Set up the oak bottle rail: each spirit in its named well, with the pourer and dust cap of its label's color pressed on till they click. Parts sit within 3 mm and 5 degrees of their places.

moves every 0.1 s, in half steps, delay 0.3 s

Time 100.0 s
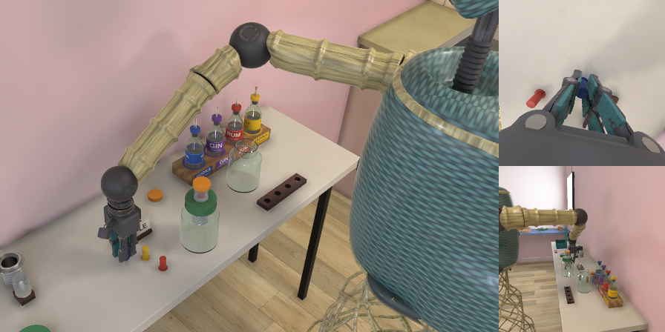C540 R442786503500600500426500567013e515672579

R528432577
R532446588
R534458595
R536462599
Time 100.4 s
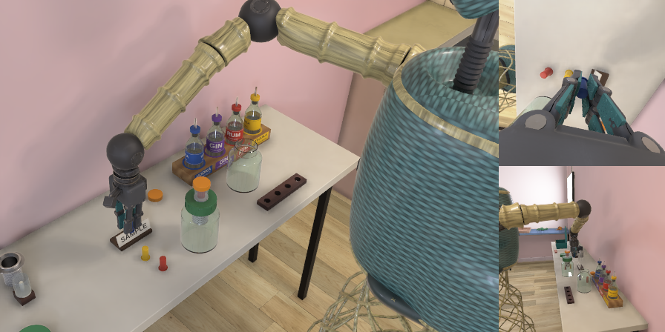C540 R445770511500600500426500567013e520659589

R537464598
R536464599
R536464599
R535464597
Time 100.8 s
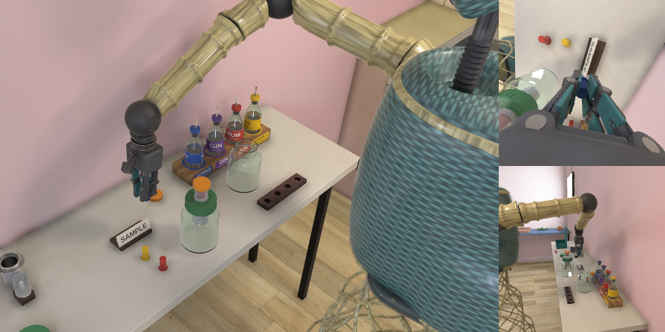C540 R454758533500600499426500567013e531650606

R535466597
R534464598
R537464598
R537464598
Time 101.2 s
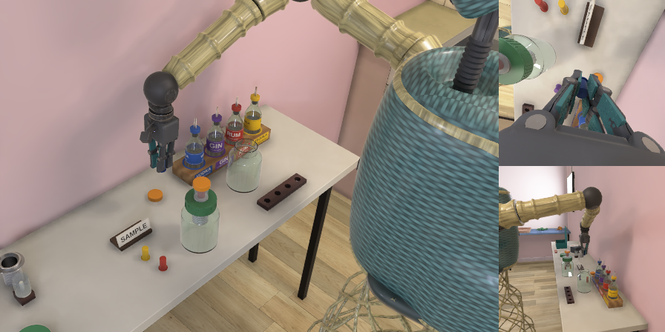C540 R462750555500600499426501567013e545643622

R535464597
R534466598
R534468595
R533480587
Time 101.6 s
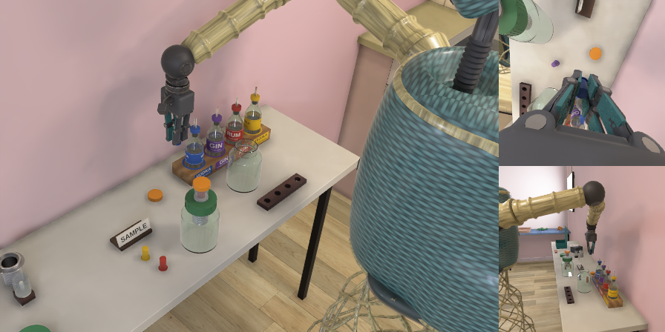C540 R470743576500600499426501567013e562639634

R528492575
R519502551
R511506530
R504508514503500500500
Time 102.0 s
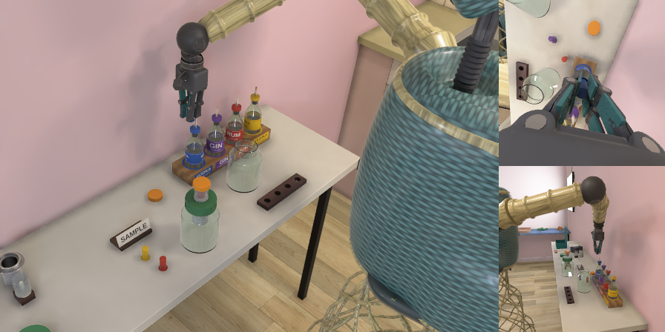C540 R478737596500600499426501567013e577636644

R500506503
hold
R500500497
R500500497
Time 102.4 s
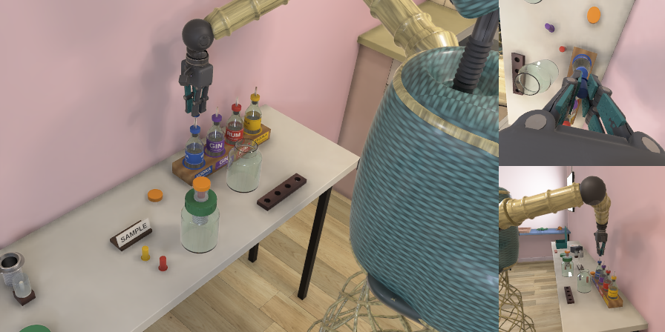C540 R480738602500600500426501567013e583637647

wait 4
R500500497
hold
hold
hold
R501502496
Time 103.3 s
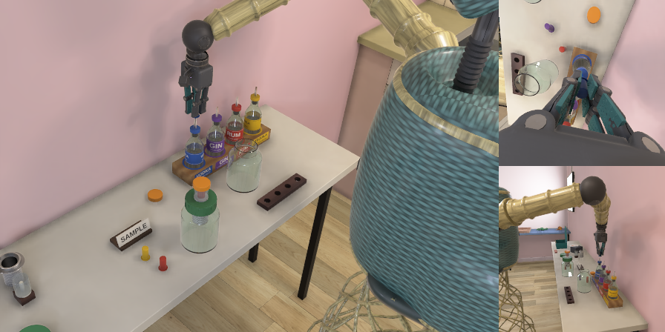C540 R480739602500600500426500567013e582637647

R502506494
R503516497
R500528500e495522503
R500536500
R500538500
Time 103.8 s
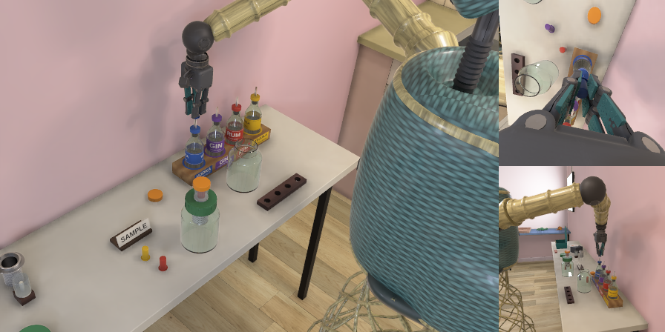C540 R480739601500600500426500567013e582637646

R501536498
R500534497
R500534497
R503540500
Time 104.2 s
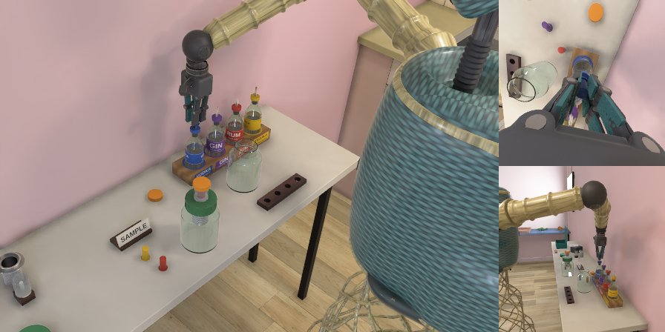C540 R480747601501600500426501567013e580642647

R503548500
R503548500
R496502502500500500500
hold
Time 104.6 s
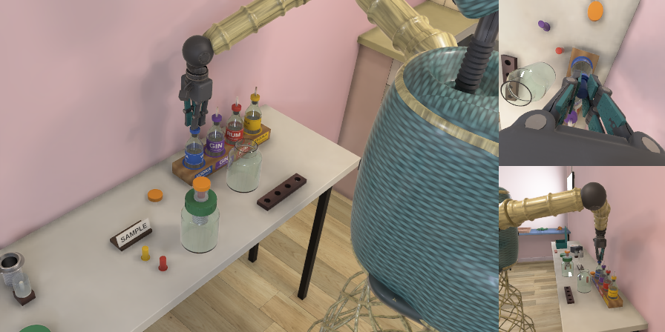C540 R480750601499600500426499567014e579643647

hold
hold
hold
R504484498
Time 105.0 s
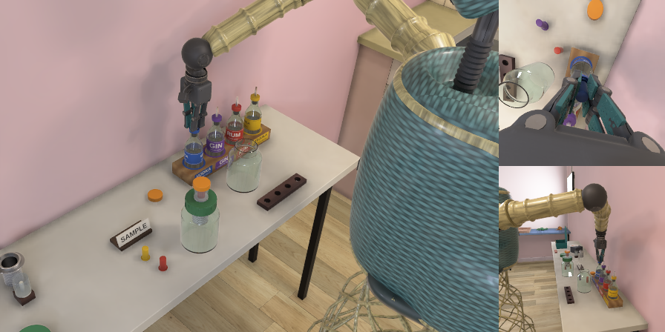C540 R479751601500600500426500567013e579644646

R505466497
R504458498
R504468498
R501480498
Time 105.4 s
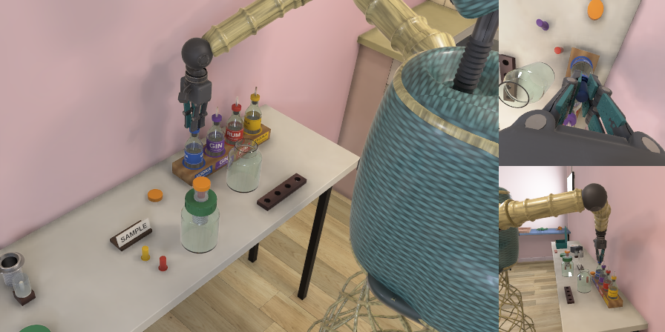C540 R480751601500600500426500567013e579643647

R498492499498500499500
hold
hold
hold
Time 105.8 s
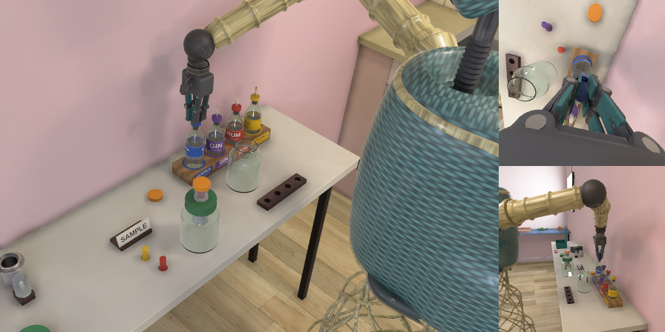C540 R480744601499600500426499567013e581640647

hold
R500504497
R501514498
R500524500
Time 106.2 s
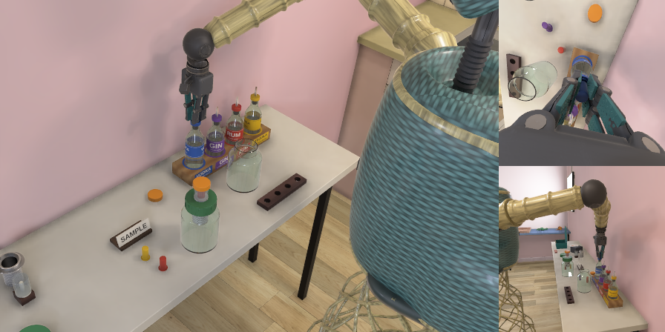C540 R480744601500600500426500567013e581640647

R500528500
R500524497
R501516498
R501506498
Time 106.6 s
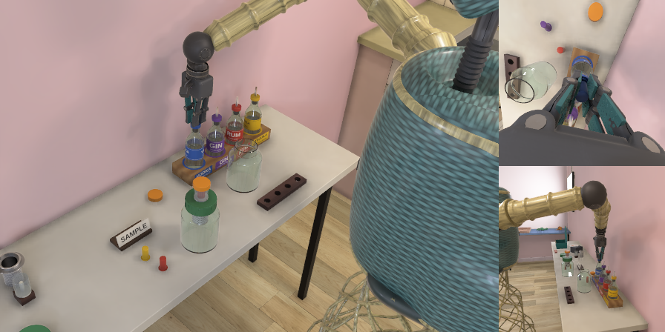C540 R480748601500600500426500567013e580642647

hold
hold
hold
R501504498500500500524
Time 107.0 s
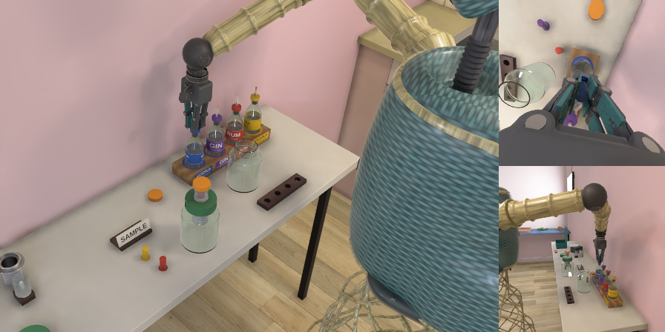C540 R480751601500600500426500567013e579643647

R501502498
R501500498
R500496500
R500488500
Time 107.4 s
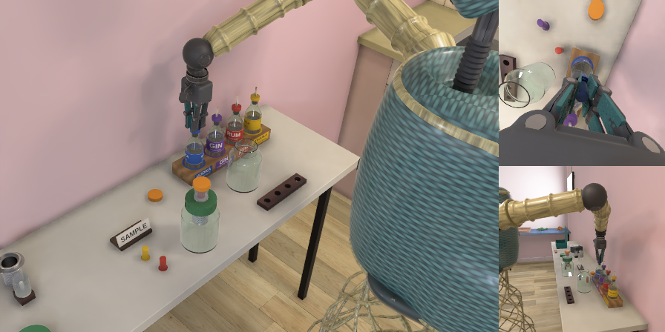C540 R480751601500600500426500567013e579643647

R498476499
R498454496
R495436490
R488438474
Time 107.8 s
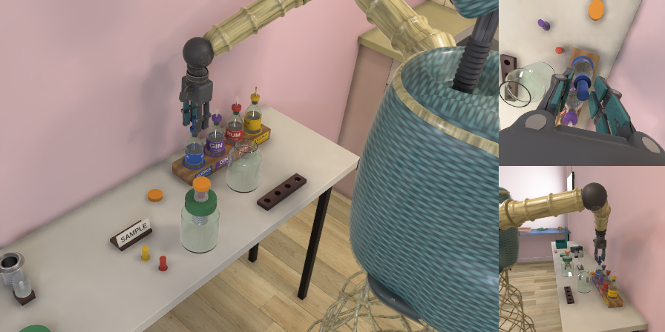C540 R480750601500600500426500567037e580643647

R480454456
R470476434500498500500
R463498415500496500500
R463512405500496500500e430508458
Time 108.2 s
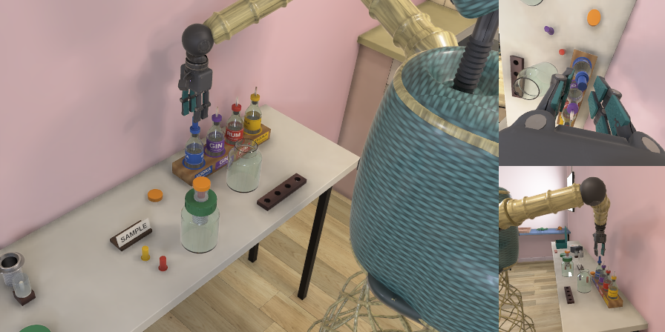C540 R479739599499600500426500567037e580637646

R466518399500496500500
R471520399500496500500
R474520398500496500500
R480520398500496500500
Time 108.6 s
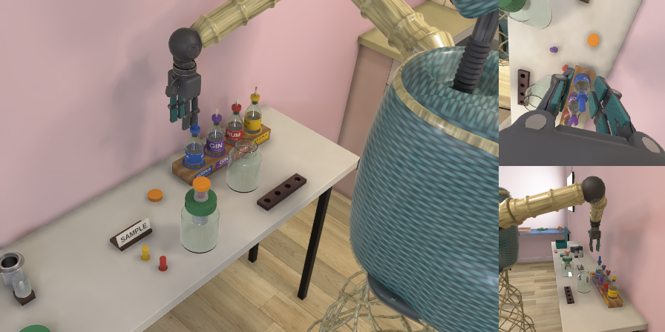C540 R472737582500600500424500565037e568635638

R483520398499494502500
R487518396499494502500
R492518396497496500500
R497520397498496499500
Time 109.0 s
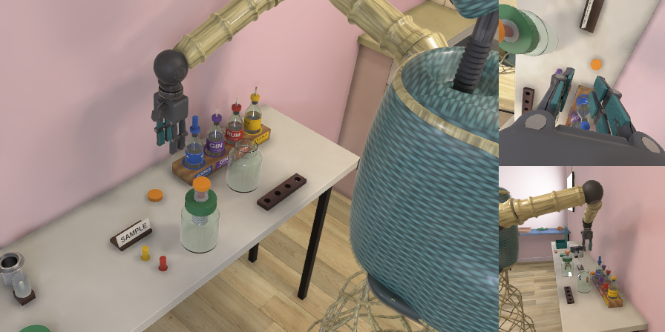C540 R466741563500600500423500563037e553637627

R501526398500496500500
R506536402499496502500
R509550410499496502500
R510566421
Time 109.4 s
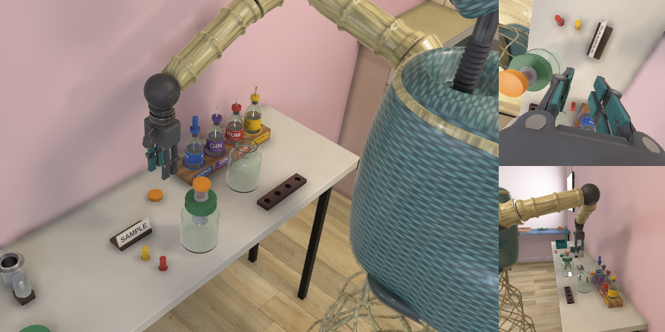C540 R463745540500600500420500560037e541639615

R511578433500498500500
R511584438
R511584441500498500500
R511574451
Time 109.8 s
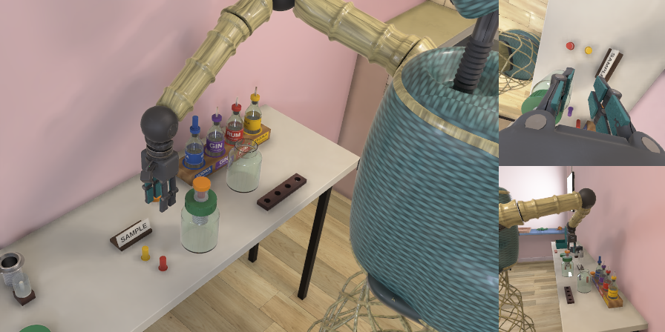C540 R464757518500600500419500558037e530644602

R510560458499498502500e481544473
R506542471
R507526482
R504512493
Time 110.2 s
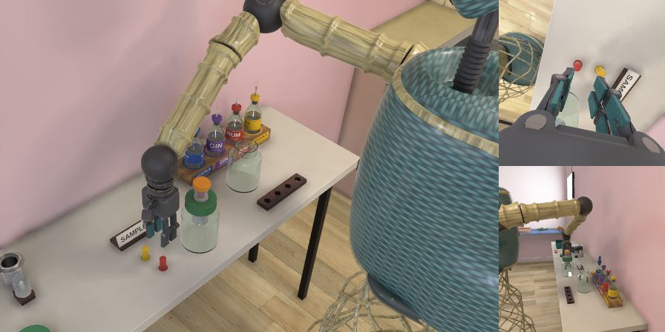C540 R466773506501600500418500557037e522655592

hold
hold
R500498500
hold
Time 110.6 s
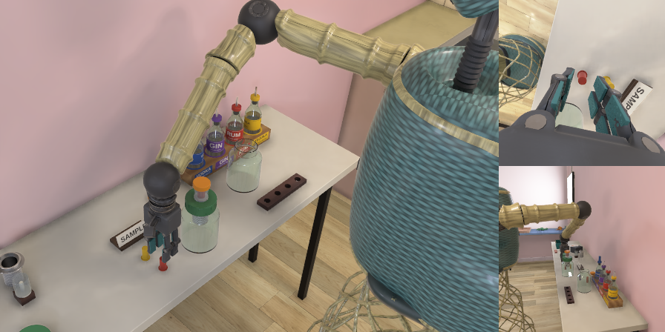C540 R468781501500600500417500557037e520660589

hold
R502498501
hold
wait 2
R499514502
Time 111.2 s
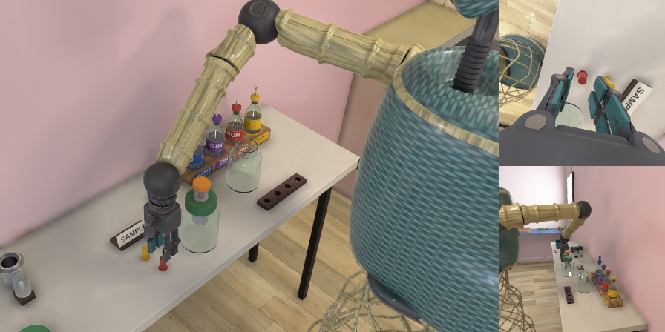C540 R468781501500600500417500556037e520660589

R499528502
R499540502
R499544502
R500540500
R502532501
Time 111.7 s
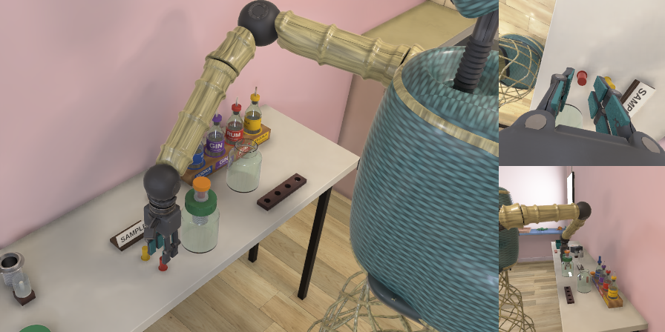C540 R468783501500600500417500556037e520662588

R502522501
R500512500500500500463
hold
R500502500
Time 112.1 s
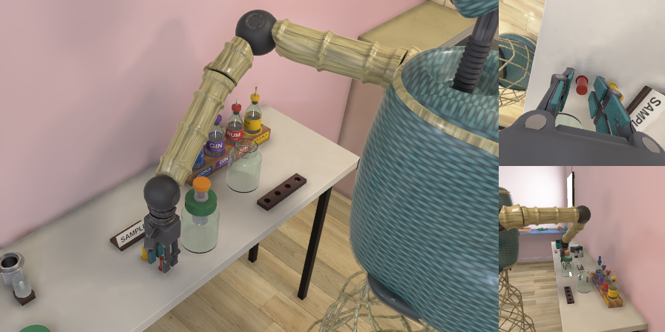C540 R467792501500600500417500556037e519668587

R500502500
hold
hold
hold
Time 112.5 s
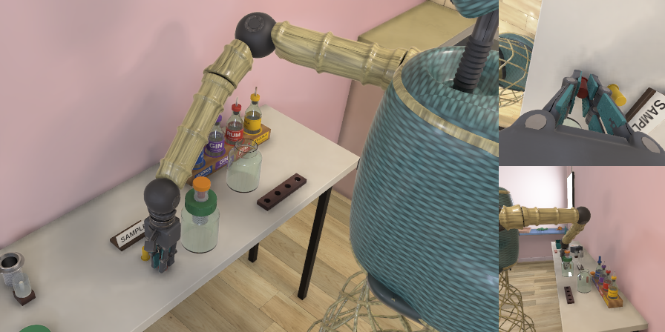C540 R468794501500600500417500556013e519669587

hold
R500492500
R500476503
R499452507
R501430511
R501414520
R501404530
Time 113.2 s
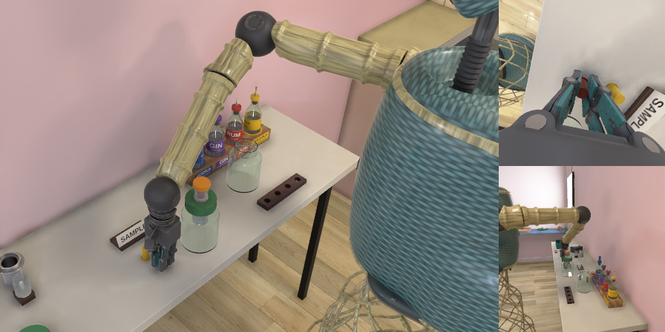C540 R468792502500600500417500556013e519667587

R501400538
R503402545
R504406551501502498500
R504414559
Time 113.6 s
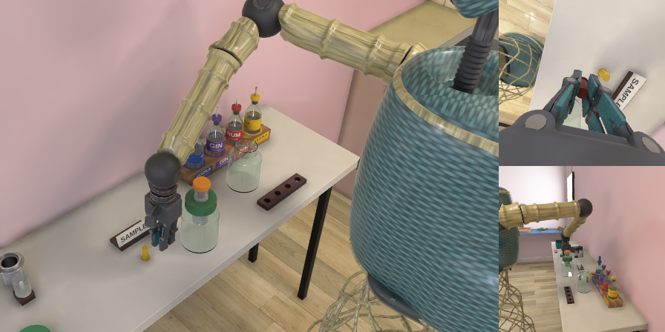C540 R468774506499600500417500556013e523655594

R505428573500502500500
R508446589
R513466598500502497500
R515476605501504498500
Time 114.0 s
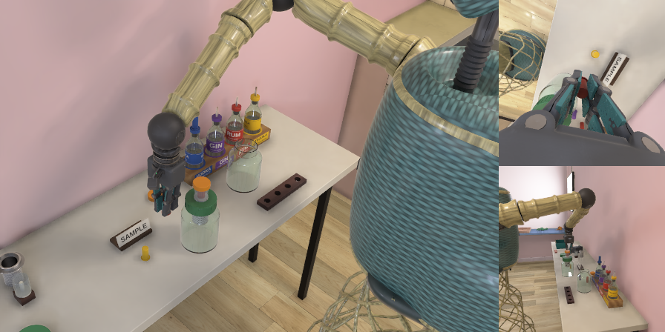C540 R469754517500600500418500557013e532642604

R518482605
R519482604500504500500
R520480602
R525482603501504498500
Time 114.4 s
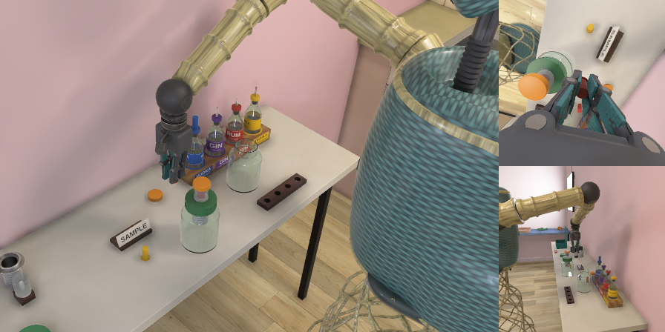C540 R471745535500600499419500558013e545636618

R527484600e571498556
R529482601501504498500
R532480601
R533480600502504501500
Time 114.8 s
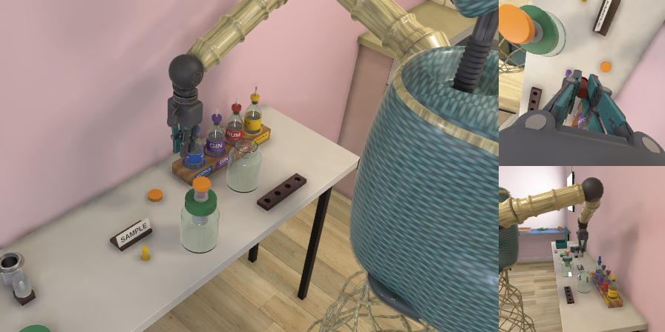C540 R477741561500600499421500561013e560634632

R537484598
R538486596501504498500
R541490596
R544494596501504498500
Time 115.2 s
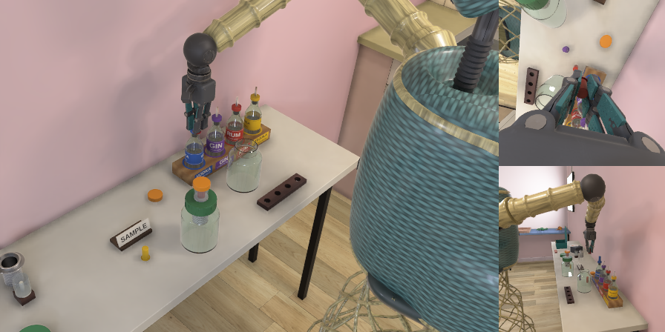C540 R484737583500600499422500563013e577633643

R545498597
R547498596e582516531
R551500594501502498500e581518528
R552502590501504498500e575516523
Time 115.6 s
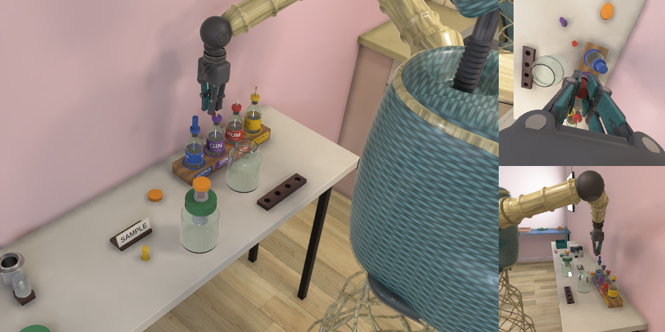C540 R493735604500600499424500565013e595634651

R545508579
R537512564
R526512543
R516510524
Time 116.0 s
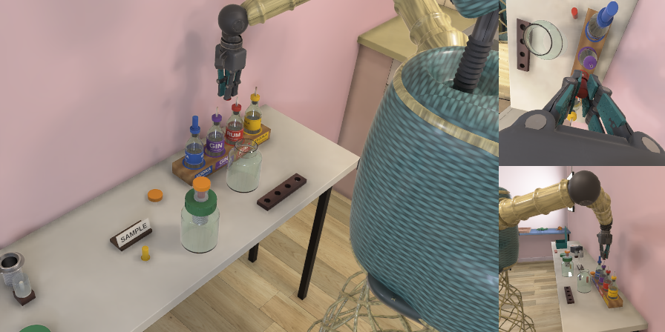C540 R504735625500600500425500566013e613637657

R505508510
R500506500
hold
hold
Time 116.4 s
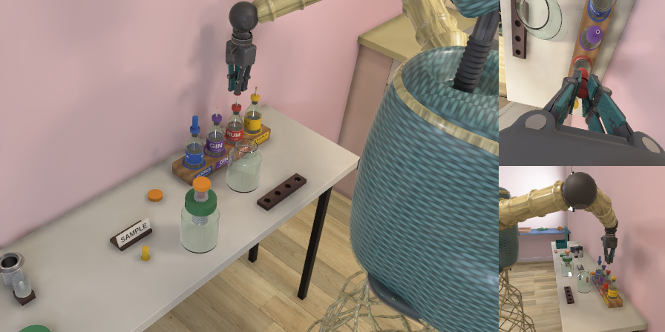C540 R511737635500600500425501567013e621640659

hold
hold
hold
hold
R500500497
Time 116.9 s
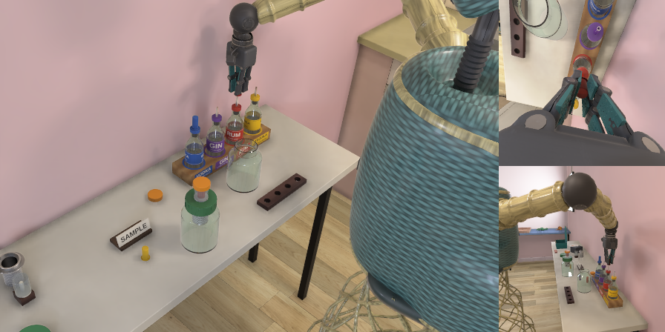C540 R511738635501600500425500567013e621640659

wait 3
R500502497
R500508497
R500520497
R501528498
R501536498
R500538500
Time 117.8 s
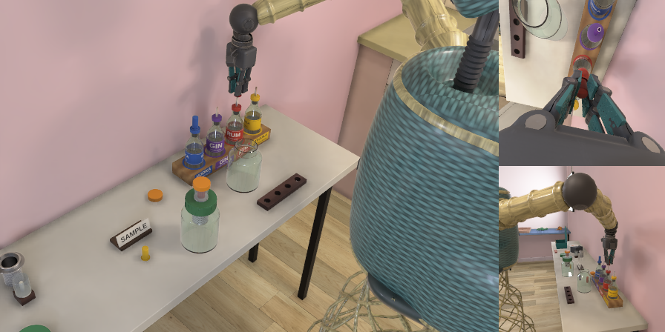C540 R511739635501600500425500567013e621640659

R500536500
R500534497
R500534497
R501542498500502500500
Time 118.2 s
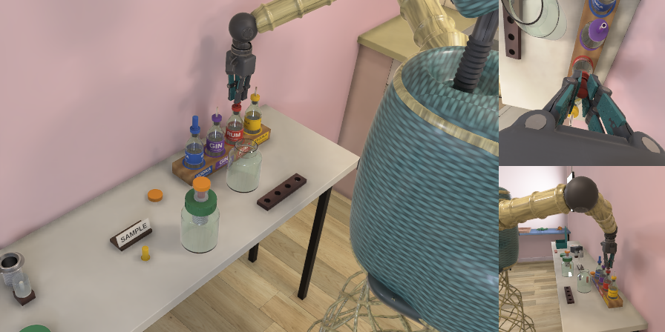C540 R511747635501600500425501567013e619643659

R503548500
R503548500
R503536500
R504534498
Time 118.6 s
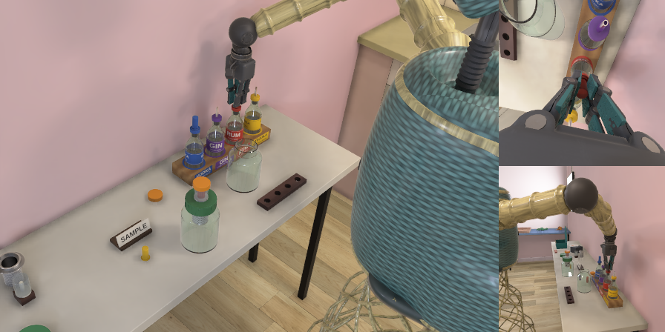C540 R511750635500600501426499567014e617644659

R504520498
R503504500
R503488500e509504502
R501474498e510496501
